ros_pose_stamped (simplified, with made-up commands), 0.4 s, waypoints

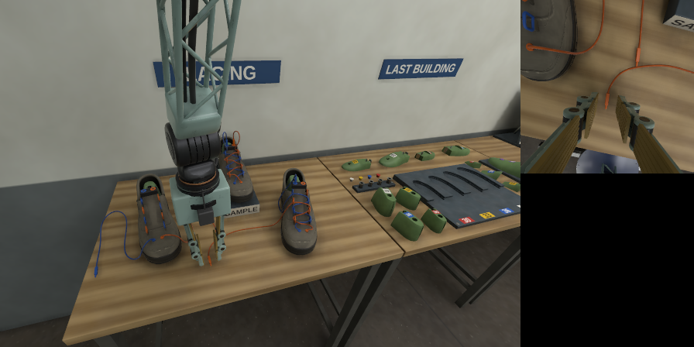R 732 178 37, 0 0 -100, 10 -100 0, 34. Camera 305 176 585, 79 -25 -56, -28 -96 3
pose: {position: {x: 0.7320, y: 0.1778, z: 0.0372}, orientation: {x: 0.999, y: 0.048, z: -0.001, w: 0.001}}
gripper: {position: 0.0343}

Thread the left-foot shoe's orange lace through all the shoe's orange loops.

pose: {position: {x: 0.7560, y: 0.1798, z: 0.0387}, orientation: {x: 0.999, y: 0.047, z: -0.001, w: 0.000}}
